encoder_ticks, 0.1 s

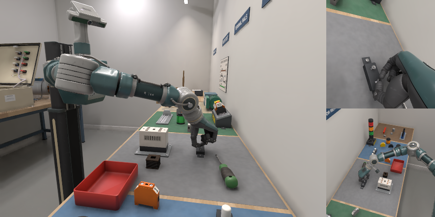R joints 91 38 -106 76 109 -41 -24, 653 -100 23, -1 0 -100, 61 80 0, 0, tips 18 34 107, 19 55 108, 6 44 70, -10 40 62, -21 39 56. Torso joints 598. Base. Camera 713 -770 302, -30 94 -19, 95 30 0
3084,2483,847,2910,3291,1582,1776,0,18,34,107,19,55,108,6,44,70,-10,40,62,-21,39,56,598,0,0,2048

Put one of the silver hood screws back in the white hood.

3094,2488,850,2917,3289,1572,1783,0,18,37,105,19,51,106,6,44,68,-10,40,60,-21,39,55,598,0,0,2048
